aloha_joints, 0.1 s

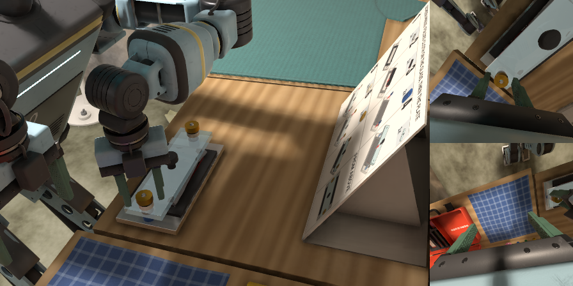R joints 135 63 -73 133 113 -106 74, 359 -261 193, 0 0 -100, 0 100 0, 110. L joints 124 3 -88 106 -89 92 -130, 377 -63 69, 0 0 -100, 80 60 1, 46. Torso joints 306. Camera 799 -549 635, -39 70 -60, 90 42 -9
[2.168, 0.060, -1.529, 1.851, -1.552, 1.613, -2.273, 0.42, 2.359, 1.095, -1.269, 2.318, 1.978, -1.851, 1.297, 1.00, 0.306]

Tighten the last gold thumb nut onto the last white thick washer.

[2.165, 0.061, -1.529, 1.849, -1.551, 1.611, -2.284, 0.42, 2.358, 1.094, -1.269, 2.318, 1.978, -1.851, 1.297, 1.00, 0.306]
